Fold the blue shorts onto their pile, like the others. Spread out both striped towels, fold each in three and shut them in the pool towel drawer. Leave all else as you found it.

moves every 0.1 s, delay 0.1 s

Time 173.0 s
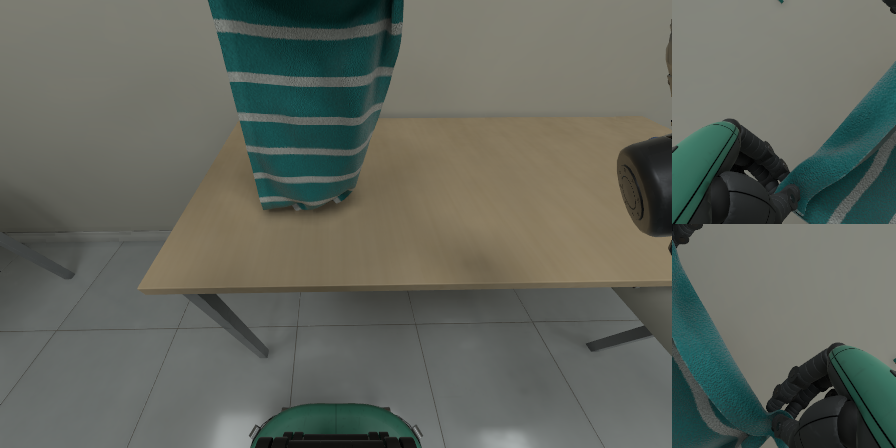C549 R518491355500585552457453577000t513545622i524557626m503561627r487550622l473553609e580526292 L461491354500585552463548421000t520453620i516438626m503445624r488448622l472446609e389500265 E500535

R507470508508501500500 L506471510508500500500i503524491
R507472507507500500500 L506473508507500500500
R506476507506500500500 L506476507506500500500
R505479506506500501500l500499500 L505478506506500500500
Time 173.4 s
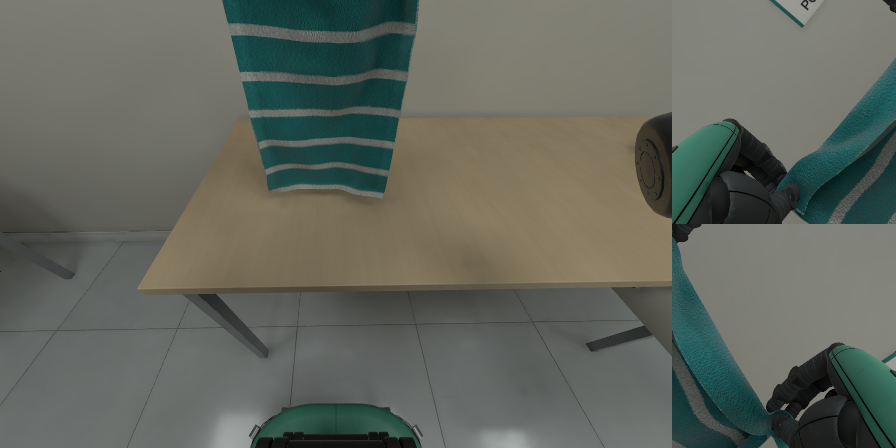C549 R521479359500580560458446572000t514545622i524557626m503561627r487550622l473553609e578521292 L463480359500580560462556426000t520452620i515438626m503445624r488448622l472446609e393496268 E500535

R505483505505501500500 L504482505505500500500
R504487503504501500500 L503487504503500500500
R502492501 L501493502502500500500t500478488
hold
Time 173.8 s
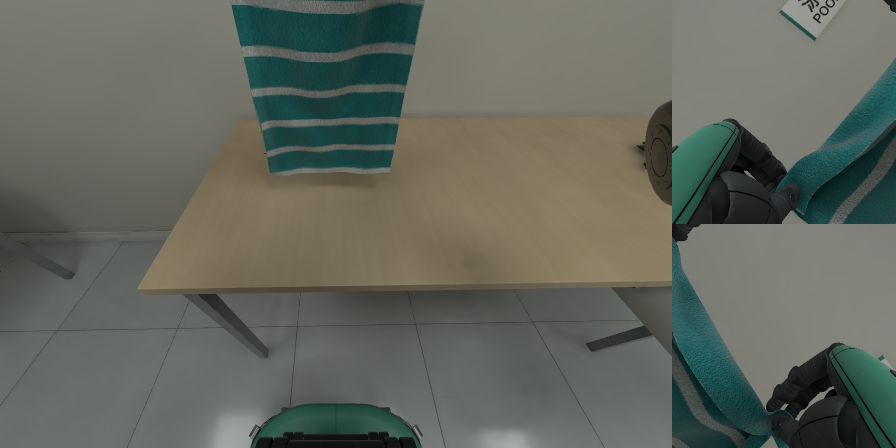C549 R523474360501577564458442570000t514545622i524557626m503561627r487550622l473552609e578519292 L464474361500577564462559429000t520452620i515438626m503445624r488448622l472446609e395495269 E500535

hold
hold
hold
hold
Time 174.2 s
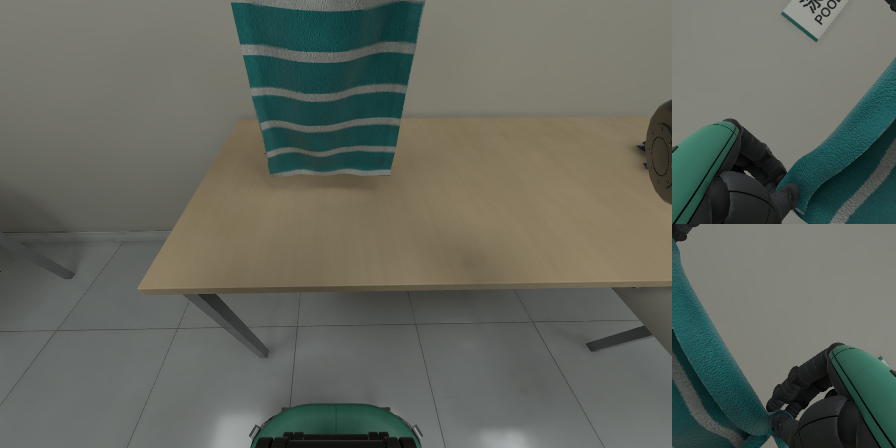C549 R523473360501576564458442570000t514545622i524557626m503561627r487550622l473552609e578519292 L464474361500576564462560429000t520452620i515438626m503445624r488448622l472446609e395495269 E500535

R500500499
hold
hold
R500500500
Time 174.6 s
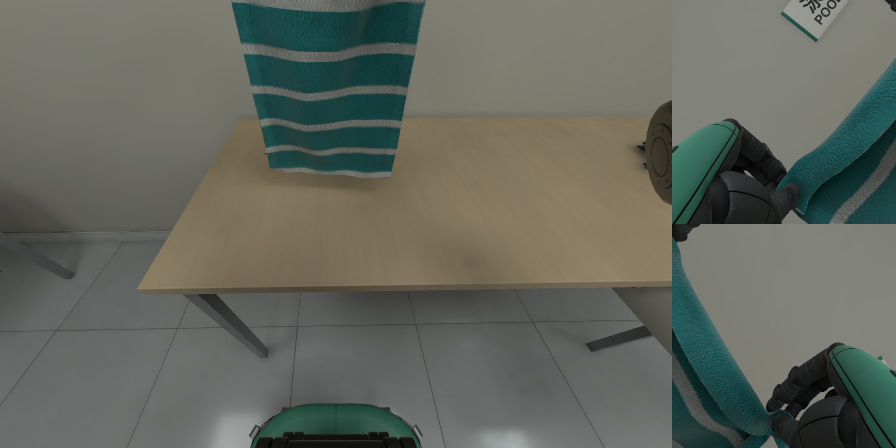C549 R523473360501576564458442570000t514545622i524557626m503561627r487550622l473552609e578519292 L464474361500576564462560429000t520452620i515438626m503445624r488448622l472446609e395495269 E500535

hold
hold
hold
hold
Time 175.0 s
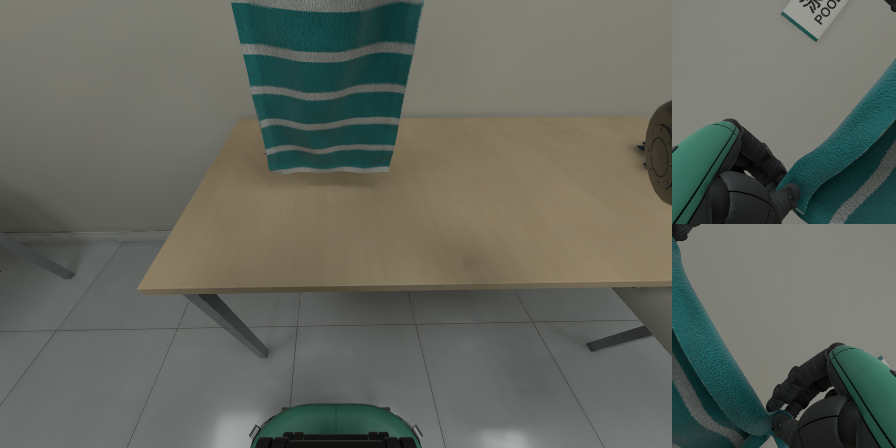C549 R523474360501576564458442570000t514545622i524557626m503561627r487550622l473552609e578519292 L464474361500577564462560429000t520452620i515438626m503445624r488448622l472446609e395495269 E500535

hold
hold
hold
hold
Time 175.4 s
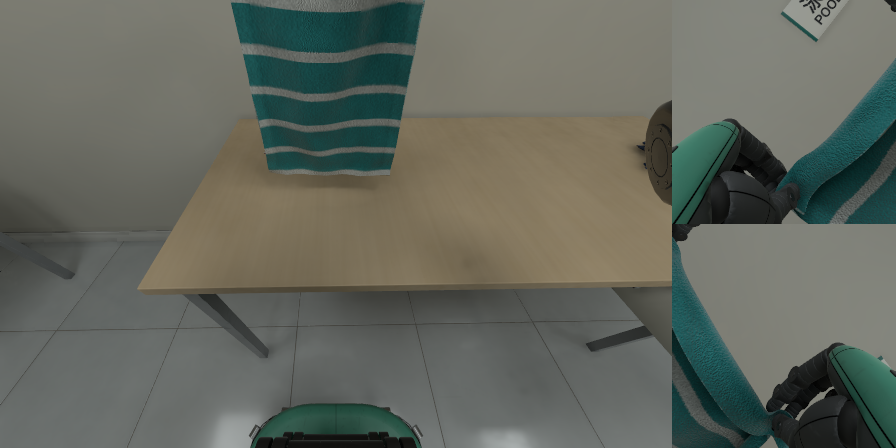C549 R523474360501576564458442570000t514545622i524557626m503561627r487550622l473552609e578519292 L464474361500576564462560429000t520452620i515438626m503445624r488448622l472446609e395495269 E500535

hold
hold
hold
hold
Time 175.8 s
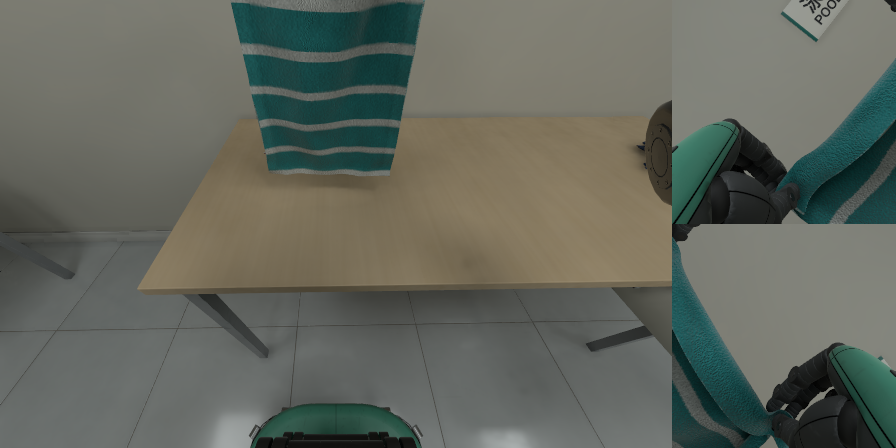C549 R523474360501576564458442570000t514545622i524557626m503561627r487550622l473552609e578519292 L464474361500576564462560429000t520452620i515438626m503445624r488448622l472446609e395495269 E500535

Li504525491
B503495500
B508487500
Lt500477487r499501500l500501500 B513477500
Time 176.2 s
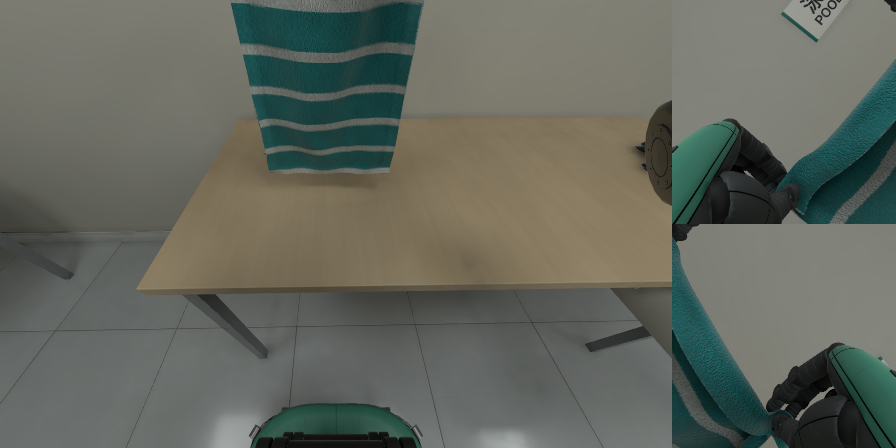C549 R522473360501576565458442570000t514545622i524557626m503561627r487550622l473552609e578519292 L464474361500576565462560429000t520452620i515438626m503445624r488448622l472446609e396495270 E500535

B518468500
Lr500501500 B523460501
L504499501 B527454501
B530449500
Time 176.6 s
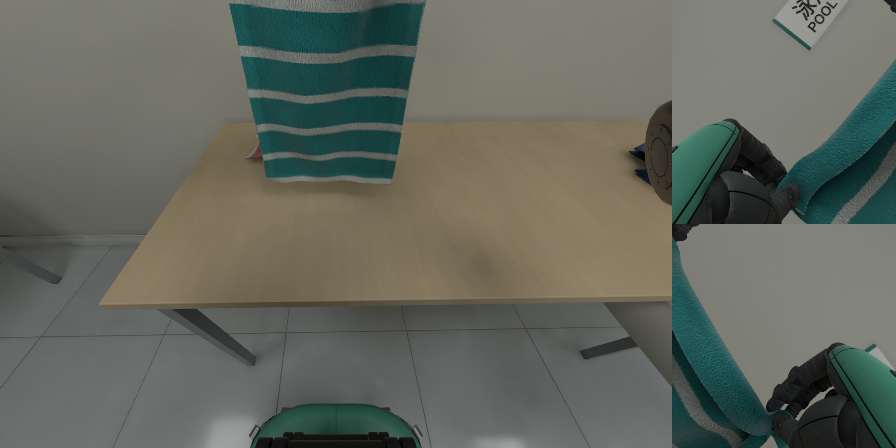C549 R523474360501576564458442570000t514545622i524557626m503561627r487550622l473552609e578519292 L465474361500576564462560429000t520452620i515438626m503445624r488449622l472447609e396495270 E500535

B532445500
B534442501
B535440501
B535440500
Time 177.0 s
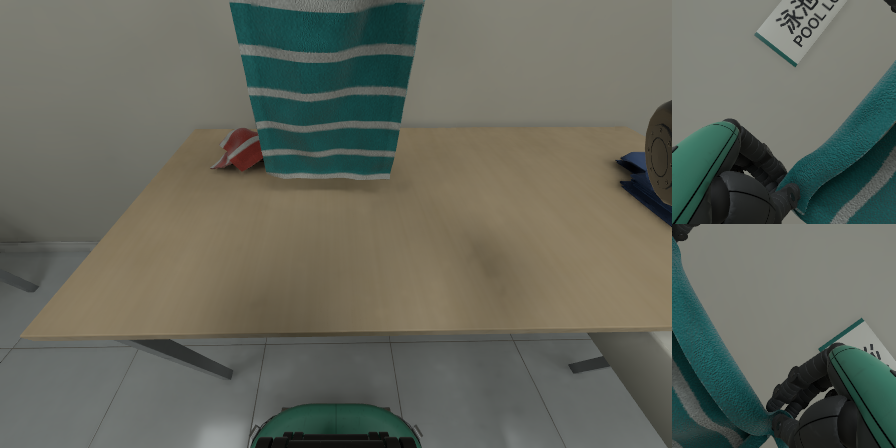C549 R523474360501576564458442570000t514545622i524557626m503561627r487550622l473552609e578519292 L465474361500576564462560429000t520452620i515438626m503445624r488449622l472447609e395495269 E500535

B534441500
B532444501
B530448501
B527454500
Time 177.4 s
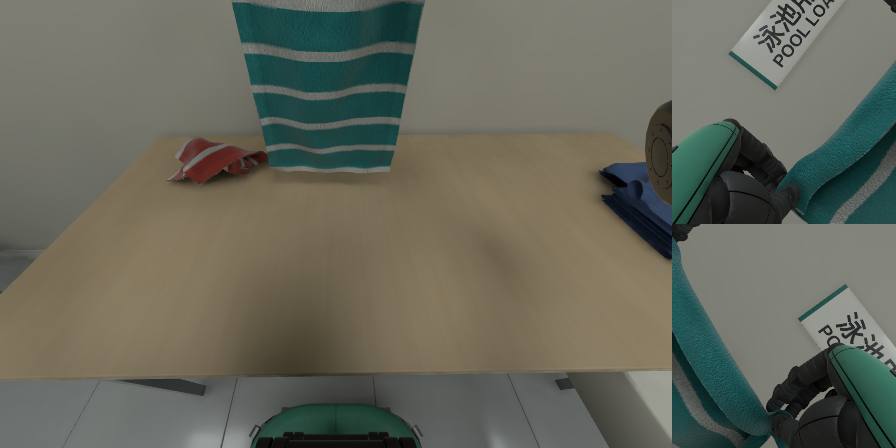C549 R523474360500577564458442570000t514545622i524557626m503561627r487550622l473552609e578519291 L465474361500577564462559429000t520452620i515438626m503445624r488449622l472447609e395495269 E500535

B523460500
B519468500
B514476500
B509485500
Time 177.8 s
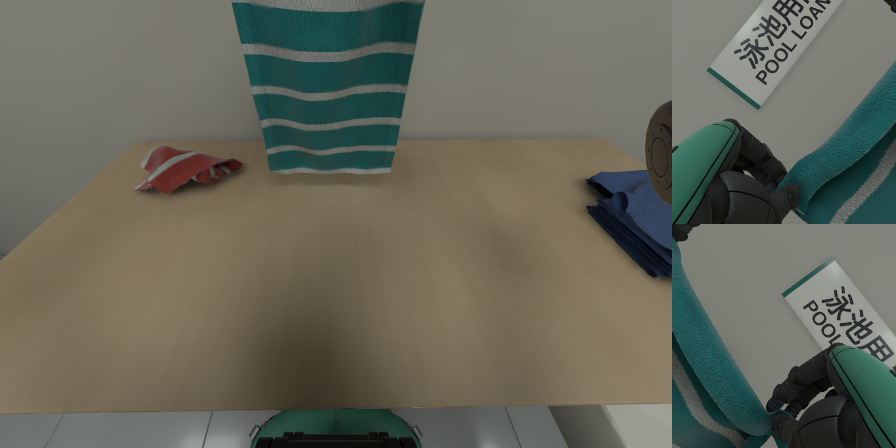C549 R523474360500577564458442570000t514545622i524557626m503561627r487550622l473552609e576519291 L465474361500577564462559429000t520452620i515438626m503445624r488449622l472447609e393495268 E500535

hold
hold
hold
B500499500
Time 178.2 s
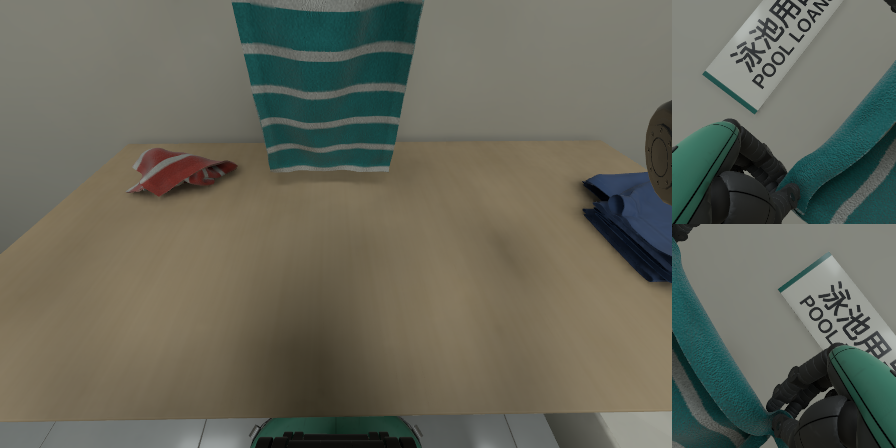C549 R522473360501576564458442570000t514545622i524557626m503561627r487550622l473552609e578519292 L464474361500576564462560429000t520452620i515438626m503445624r488449622l472447609e396495270 E500535

hold
R504501504 L504501504
R502501508 L502501508
R500502512 L500502513
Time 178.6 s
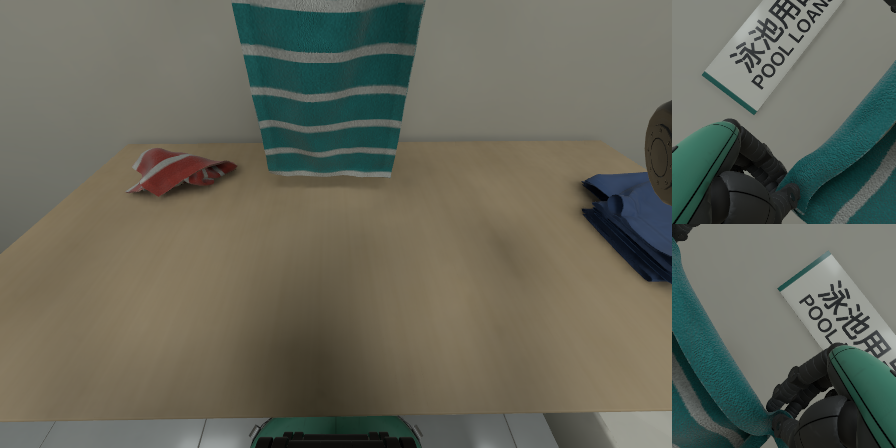C549 R523474362501577564458442570000t514545622i524557626m503561627r487550622l473552609e578519292 L465474362500577564462559429000t520452620i515438626m503445624r488449622l472447609e396495270 E500535

R501503515 L501504515
R503505517 L503505517
R504505518 L504505518
R504506518 L504506519
